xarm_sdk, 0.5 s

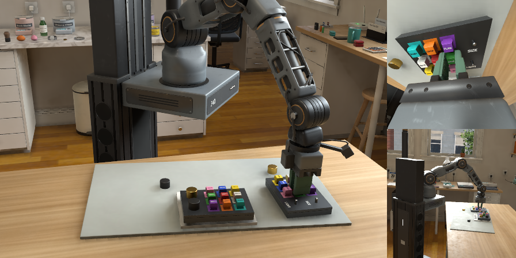R 504 -290 851, 0 0 -100, 57 -83 0, 17. Base. Camera 664 -1269 1392, -38 84 -38, 91 41 1
arm.set_servo_cartesian([504.4, -290.4, 851.1, -179.9, 0.1, 34.4])
arm.set_gripper_position(155)
base.move(0.0, 0.0, 0.0)

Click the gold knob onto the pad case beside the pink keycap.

arm.set_servo_cartesian([504.3, -290.3, 854.1, -180.0, 0.0, 34.4])
arm.set_gripper_position(291)
